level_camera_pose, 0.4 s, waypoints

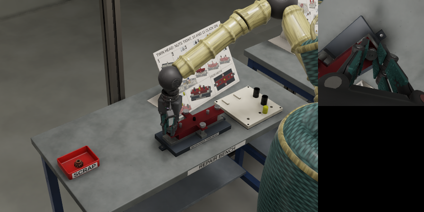R 41 1121 1340, 1 100 1, -96 0 30, 20. Base. Camera 1211, 0 60 80, 100 0 0
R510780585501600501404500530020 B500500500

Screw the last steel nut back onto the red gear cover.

R510780585501600501405500530038
